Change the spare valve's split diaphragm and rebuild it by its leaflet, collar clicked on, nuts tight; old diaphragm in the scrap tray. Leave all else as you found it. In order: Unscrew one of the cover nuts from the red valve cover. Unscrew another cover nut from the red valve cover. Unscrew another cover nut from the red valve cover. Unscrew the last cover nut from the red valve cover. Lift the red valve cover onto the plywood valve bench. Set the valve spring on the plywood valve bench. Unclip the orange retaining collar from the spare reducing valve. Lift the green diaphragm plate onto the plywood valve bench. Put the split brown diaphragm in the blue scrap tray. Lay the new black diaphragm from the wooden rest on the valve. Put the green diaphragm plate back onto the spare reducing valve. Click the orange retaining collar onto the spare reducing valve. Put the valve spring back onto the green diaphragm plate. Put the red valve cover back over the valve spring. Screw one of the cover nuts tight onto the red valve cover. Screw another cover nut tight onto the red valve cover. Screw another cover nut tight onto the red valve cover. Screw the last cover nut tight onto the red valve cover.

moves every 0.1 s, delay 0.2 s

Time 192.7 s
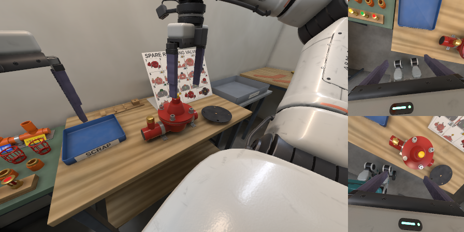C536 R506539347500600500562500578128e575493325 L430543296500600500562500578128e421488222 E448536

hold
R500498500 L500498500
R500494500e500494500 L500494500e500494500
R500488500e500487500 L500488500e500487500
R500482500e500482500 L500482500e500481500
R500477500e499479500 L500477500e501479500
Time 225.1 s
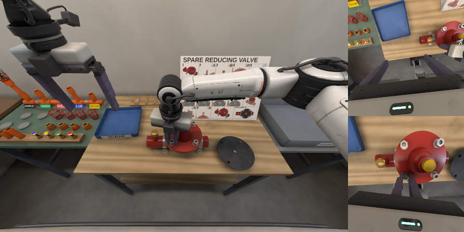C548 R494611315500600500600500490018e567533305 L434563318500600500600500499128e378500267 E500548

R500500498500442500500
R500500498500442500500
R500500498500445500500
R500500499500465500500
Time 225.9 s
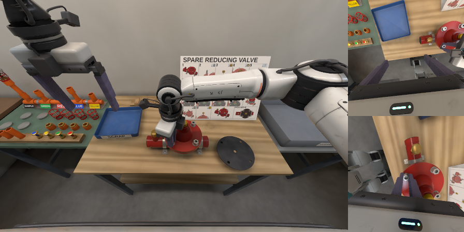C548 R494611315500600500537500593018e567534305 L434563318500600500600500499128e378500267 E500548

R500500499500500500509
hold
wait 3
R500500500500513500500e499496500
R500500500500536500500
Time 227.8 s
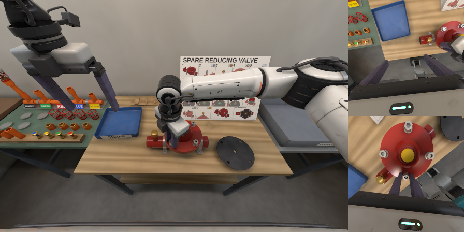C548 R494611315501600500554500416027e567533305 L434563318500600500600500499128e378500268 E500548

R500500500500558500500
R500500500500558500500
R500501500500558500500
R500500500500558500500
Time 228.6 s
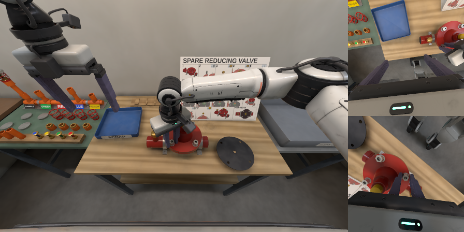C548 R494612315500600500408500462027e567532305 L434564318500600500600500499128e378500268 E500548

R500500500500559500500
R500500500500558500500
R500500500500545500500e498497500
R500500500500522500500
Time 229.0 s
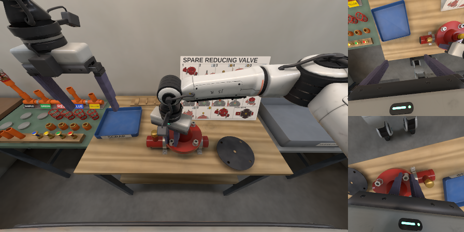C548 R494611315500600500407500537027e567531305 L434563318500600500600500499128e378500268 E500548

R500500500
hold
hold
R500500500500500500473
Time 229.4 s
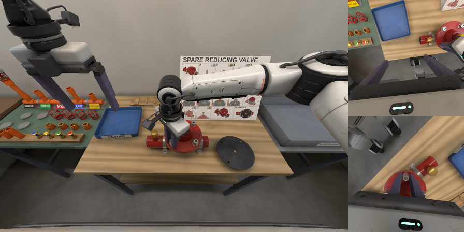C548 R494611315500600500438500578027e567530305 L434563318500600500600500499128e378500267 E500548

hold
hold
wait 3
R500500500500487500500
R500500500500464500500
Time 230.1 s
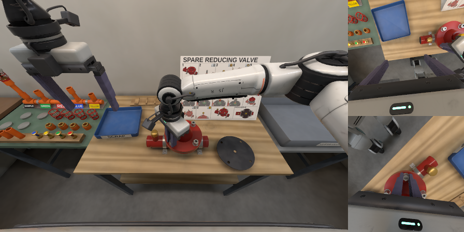C548 R494611315500600500438500578018e567530305 L434563318500600500600500499128e378500267 E500548

R500500500500448500500
R500500500500443500500
R500500500500442500500
R500500500500441500500
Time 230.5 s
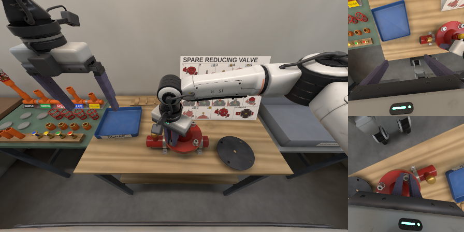C548 R494611315500600500410500543018e567531305 L434563318500600500600500499128e378500268 E500548

R499500500500441500500
R499500500500442500500
R499500500500442500500e499497500
R499500500500442500500
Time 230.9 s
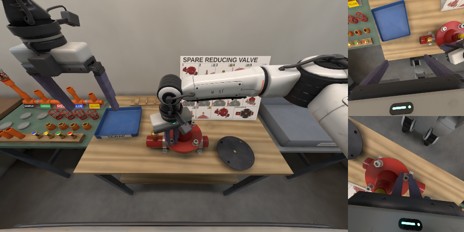C548 R494611315500600500409500458018e567532305 L434563318500600500600500499128e378500268 E500548

R499500500500441500500
R498500500500441500500
R498500500500442500500
R498500499500442500500
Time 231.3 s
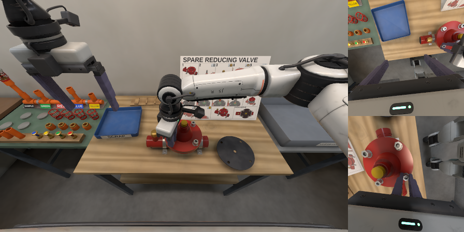C548 R494611315500600500474500404018e567531305 L434563318500600500600500499128e378500267 E500548

R498500499500441500500
R498500499500441500500
R498500499500442500500
R499500498500442500500
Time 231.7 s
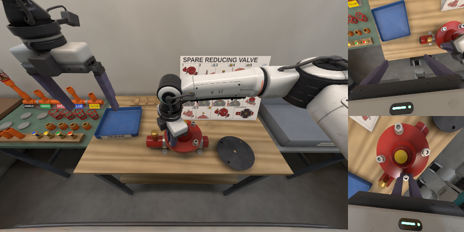C548 R494611315500600500547500412018e567532305 L434563318500600500600500499128e378500267 E500548

R499500498500441500500
R499500498500441500500
R499500498499442500500
R499500498499442500500e499497500
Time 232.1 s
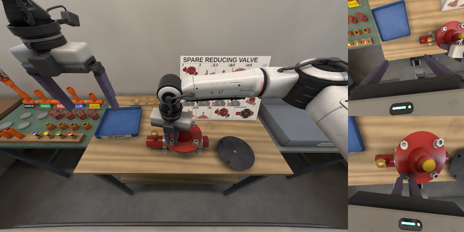C548 R494611315500600500600500491018e567533305 L434563318500600500600500499128e378500267 E500548

R500500498500441500500
R500500498500441500500
R500500498499455500500
R500500499500478500500
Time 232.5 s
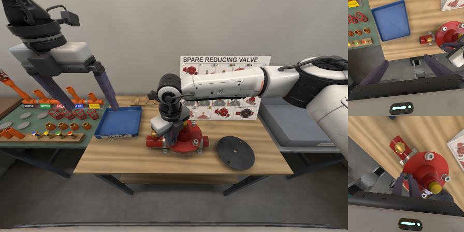C548 R494610315500600501571500570018e567532305 L434563318500600500600500499128e378500267 E500548

hold
hold
R500500499500500500510
R500500499499500500509
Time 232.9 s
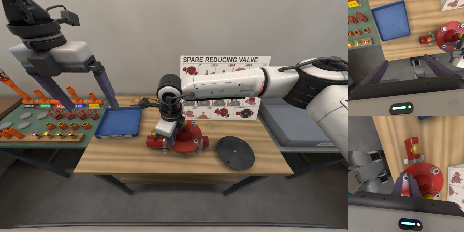C548 R494610315500600500537500593018e568533305 L434563318500600500600500499128e378500267 E500548

hold
hold
hold
hold
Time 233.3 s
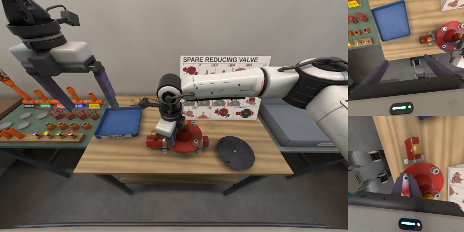C548 R494610315500600500536500593027e567533305 L434563318500600500600500499128e378500267 E500548

R501500500500504500500
R501500500500524500500
R500500500500546500500
R500500500500556500500
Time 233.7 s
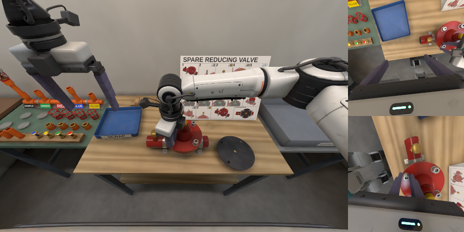C548 R494610315500600500543500590027e568533305 L434563318500600500600500499128e378500267 E500548

R500500500500558500500
R500500500500559500500
R500500500500559500500
R500500500500558500500e499495500
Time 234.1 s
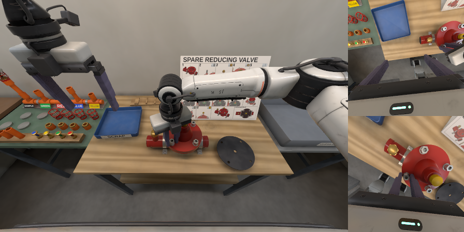C548 R494610315500600500596500530027e568533305 L434563318500600500600500499128e378500267 E500548

R500500500500558500500
R499500500500558500500
R500500500500558500500
R500500500500558500500
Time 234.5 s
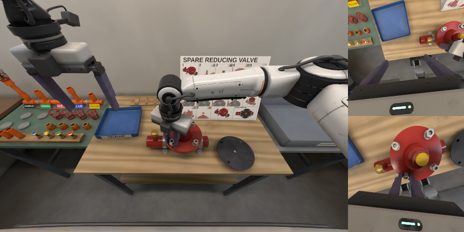C548 R494611315500600500584500446027e567532305 L434563318500600500600500499128e378500268 E500548

R500500500500558500500
R500500500500559500500
R500500500500559500500
R500500500500558500500
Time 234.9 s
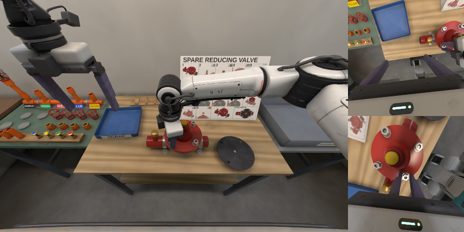C548 R494611315501600500513500401027e567532305 L434563318500600500600500499128e378500268 E500548

R500500500500558500500e499497500
R500500500501558500500
R500500500501558500500
R500500500500558500500
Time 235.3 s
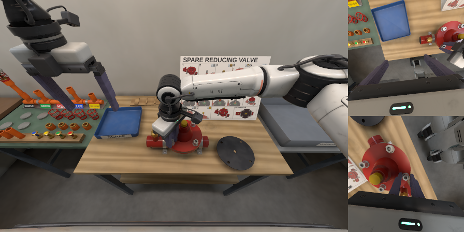C548 R494611315500600500432500427027e567532305 L434563318500600500600500499128e378500267 E500548

R500500500500558500500
R500500500500558500500
R500500500500558500500e499497500
R500500500500559500500
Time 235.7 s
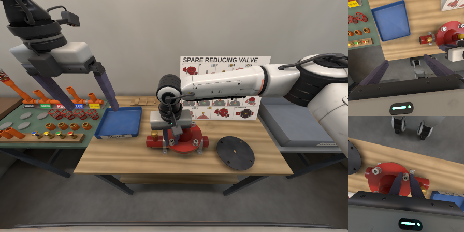C548 R494611315500600500400500505027e567531305 L434563318500600500600500499128e378500267 E500548

R500500500500555500500
R500500500500534500500
R500500501500512500500
hold
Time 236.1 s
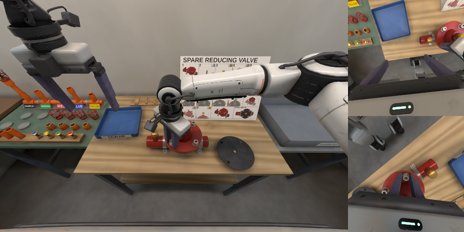C548 R494611315500600500435500576027e567530305 L434563318500600500600500499128e378500268 E500548

R500500500
R500500499500500500473
hold
hold
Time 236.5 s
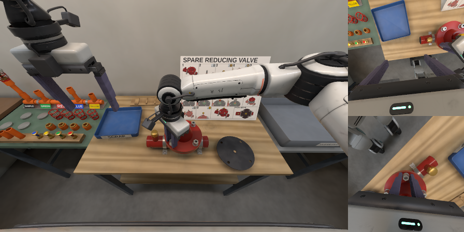C548 R494611315500600500438500578027e567530305 L434563318500600500600500499128e378500268 E500548

hold
hold
hold
R500500500500496500500
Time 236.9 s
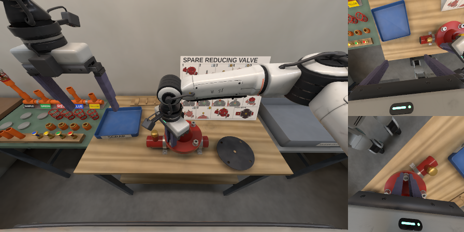C548 R494611315500600500438500579018e567530305 L434563318500600500600500499128e378500267 E500548

R500500500500475500500
R500500500500454500500
R500500500500444500500
R500500500500442500500
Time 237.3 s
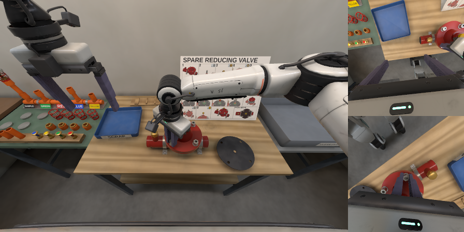C548 R494611315500600500420500561018e567531305 L434563318500600500600500499128e378500268 E500548

R500500500500442500500
R500500500500442500500e499499500
R499500500500442500500
R499500500500441500500
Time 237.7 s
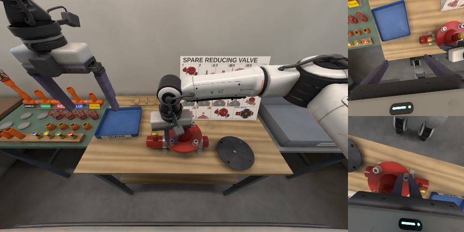C548 R494611315500600500401500490018e567532305 L434563318500600500600500499128e378500268 E500548

R499500500500441500500
R499500500500442500500
R498500500500442500500
R498500500500442500500
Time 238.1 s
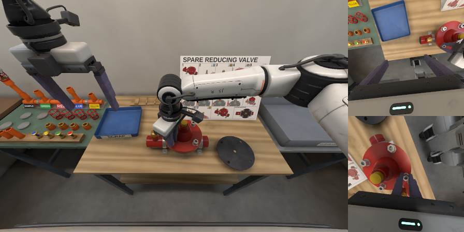C548 R494610315500600500453500412018e567531305 L434563318500600500600500499128e378500267 E500548

R498500499500442500500
R498500499500441500500
R498500499500441500500e500499500
R498500499500442500500
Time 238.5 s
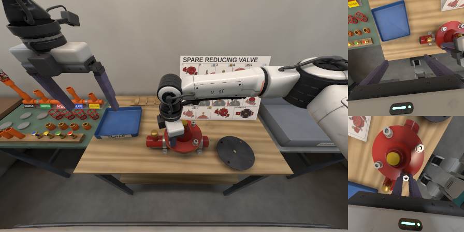C548 R494610315500600500537500407018e567532305 L434563318500600500600500499128e378500267 E500548

R498500498500442500500
R499500498500441500500
R499500498500441500500
R499500498500441500500
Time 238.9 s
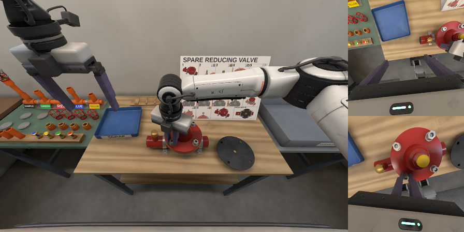C548 R494610315500600500591500458018e568533305 L434563318500600500600500499128e378500267 E500548

R499500498500442500500
R500500498500442500500
R500500498500441500500
R500500498500445500500
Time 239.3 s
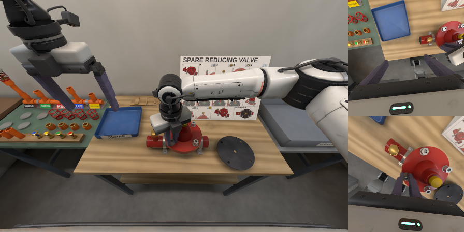C548 R494610315500600500590500543018e568533305 L434563318500600500600500499128e378500267 E500548

R500500498500466500500
R500500499500488500500
hold
hold
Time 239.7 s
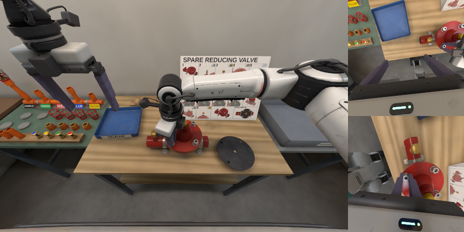C548 R494610315500600500539500592018e568534305 L434563318500600500600500499128e378500267 E500548

R501500499500500500510
R501500499500500500509
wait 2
R500500500500504500500
R499500500500524500500e499495500
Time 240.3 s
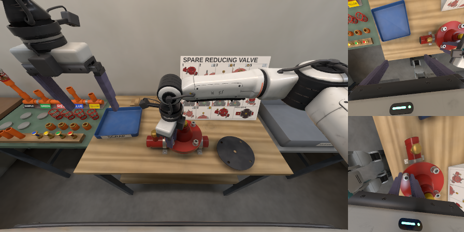C548 R494610315500600500537500593028e568534305 L434563318500600500600500499128e378500268 E500548

R500500500500546500500
R500500500500556500500
R500500500500558500500
R500500500500559500500
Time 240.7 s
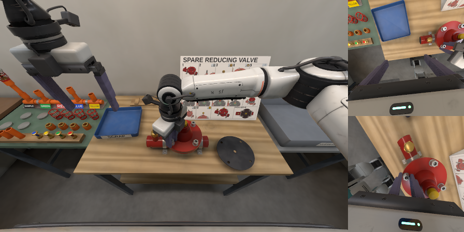C548 R494610315500600500567500574027e568532305 L434563318500600500600500499128e378500268 E500548

R500500500500559500500
R500500500500558500500
R500500500500558500500
R500500500500558500500
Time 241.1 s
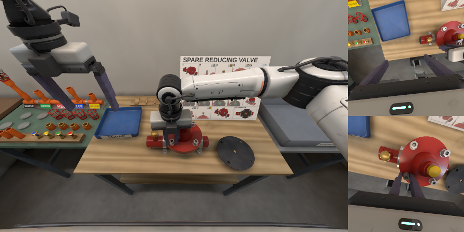C548 R494610315500600500600500496027e567533305 L434563318500600500600500499128e378500267 E500548

R500500500500558501500e499498500
R500500500500558501500
R500500500500558500500
R500500500500559500500
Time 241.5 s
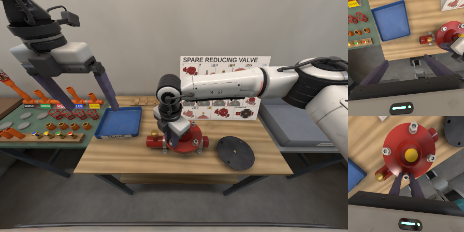C548 R494610315501600500570500429027e567532305 L434563318500600500600500499128e378500267 E500548

R500500500500559500500
R500500500500558500500e499497500
R500500500500558500500
R500499500500558500500
